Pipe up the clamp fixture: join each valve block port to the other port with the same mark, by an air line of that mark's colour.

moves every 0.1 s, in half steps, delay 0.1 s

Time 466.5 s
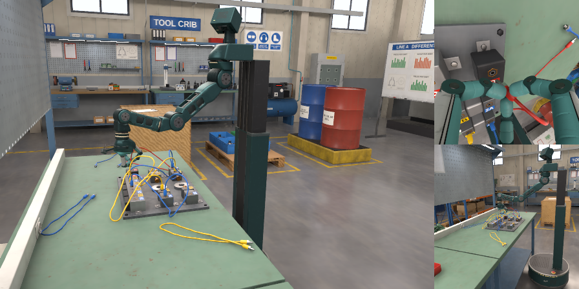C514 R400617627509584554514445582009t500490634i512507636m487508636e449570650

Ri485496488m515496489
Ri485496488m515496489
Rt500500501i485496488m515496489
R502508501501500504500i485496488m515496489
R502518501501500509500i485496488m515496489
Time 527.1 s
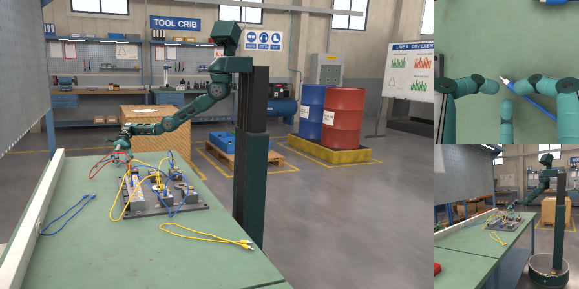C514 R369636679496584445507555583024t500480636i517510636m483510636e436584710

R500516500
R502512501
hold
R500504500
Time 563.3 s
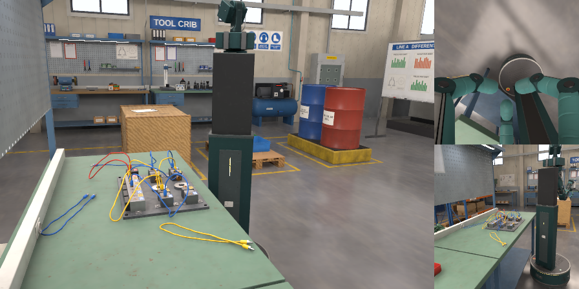C514 R532584834500600500558500419027t500478637i519511637m481511636e534576775

B560501518
B564501518
B565501519
B563501518
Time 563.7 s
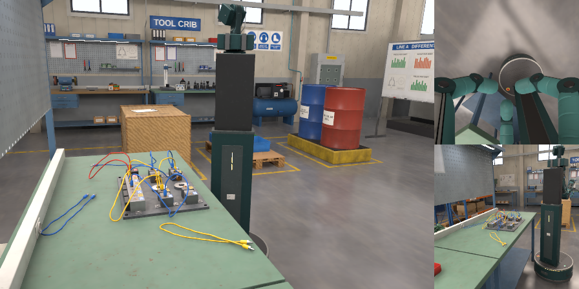C514 R526584861500600500563500422027t500478637i519511637m481511636e532576801

B559501518
B554501516
B547501513
B538501510
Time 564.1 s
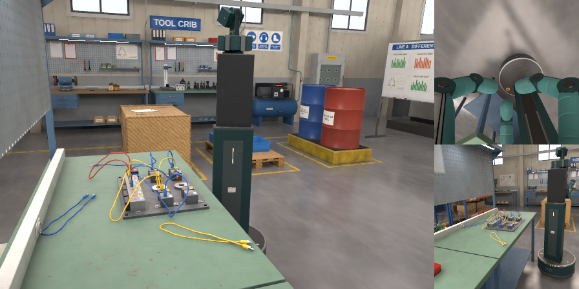C514 R519584887500600500567500426027t500478637i519511637m481511636e528576828

B527500507
B515500503
B505500502
B502500505
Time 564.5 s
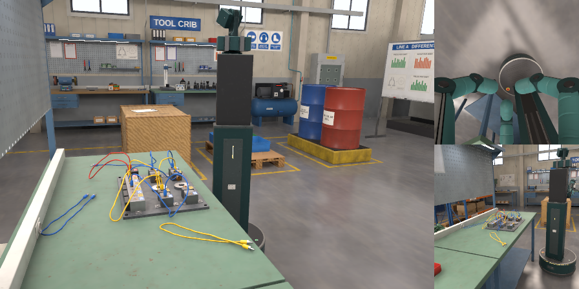C514 R516584898500600500568499427027t500478637i519511637m481511636e526576841

B506500510
B511500517
B515501522
B518501527
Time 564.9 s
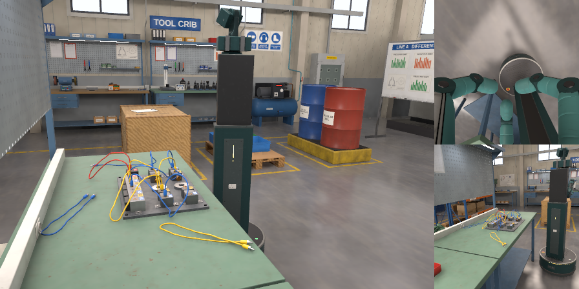C514 R512584899500600500571500429027t500478637i519511637m481511636e524576843

B522501531
R499500497 B526501536
B529501542
B532502546
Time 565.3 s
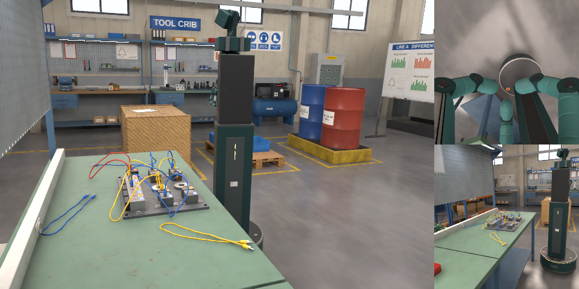C514 R498584908500600500578500437027t500478637i519511637m481511636e516576852

R497502503 B536502551
B539502555
B541502559
B544503564
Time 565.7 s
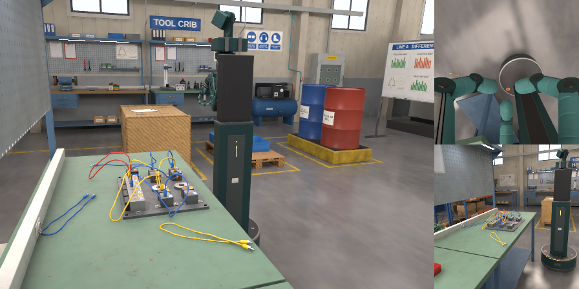C514 R474584918500600500587500451027t500478637i519511637m481511636e502576865

B547503568
B549504571
B550504573
B552504575
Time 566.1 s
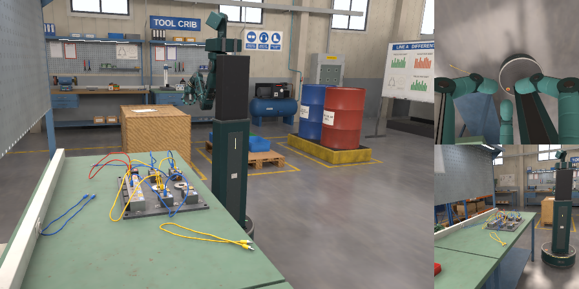C514 R441584924500600500596500471027t500478637i519511637m481511636e480576879

B554504576
B556505580
R496500499 B556505582
B557505582
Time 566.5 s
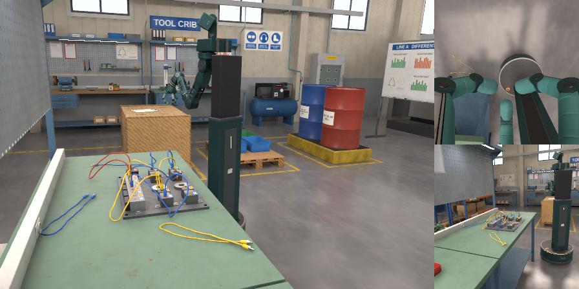C514 R402584923500600500600500495027t500478637i519511637m481511636e452576888

B557505581
B558505583
B557505582
B557505582
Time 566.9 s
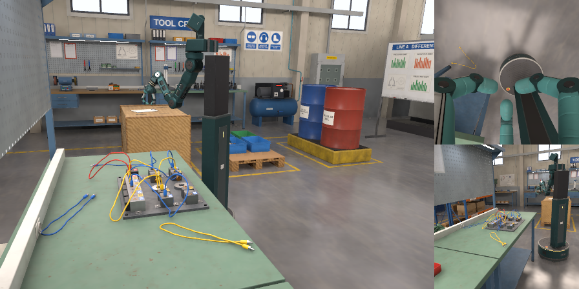C514 R363584912500600500598500521027t500478637i519511637m481511636e420576891

B556505581
B556505581
B555505578
B553505576
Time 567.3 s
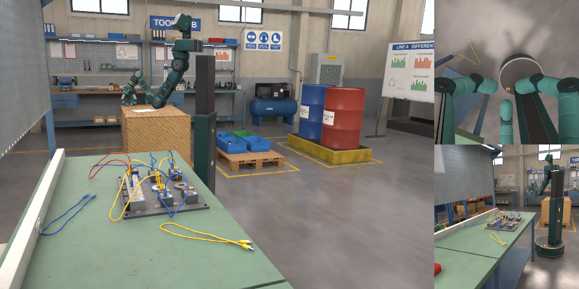C514 R329584891500600500589500545027t500478637i519511637m481511636e389576885

B552505574
B550504569
B548504565
B546504563
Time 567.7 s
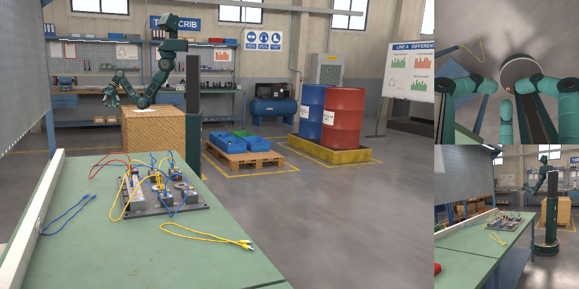C514 R303584864500600500576500565027t500478637i519511637m481511636e363576873

B543503559
B540503553
R502498501 B538503550
B535502545
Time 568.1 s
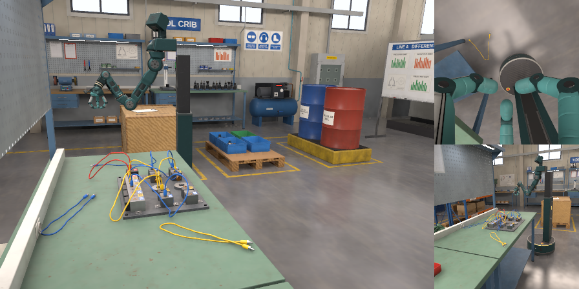C514 R287584838500600500562500579027t500478637i519511637m481511636e343576858

B531502538
B528501535
B525501529
R501500503 B521501525
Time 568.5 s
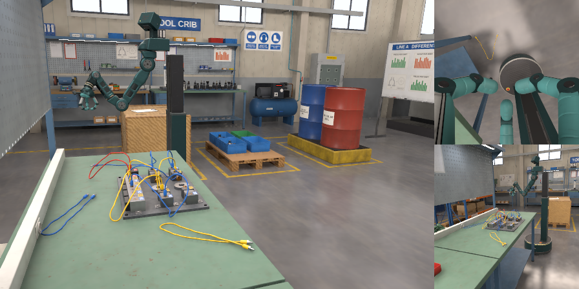C514 R278584818500600500551500586027t500478637i519511637m481511636e331576845

R501500503 B517501520
B514501516
B510500512
B506500507
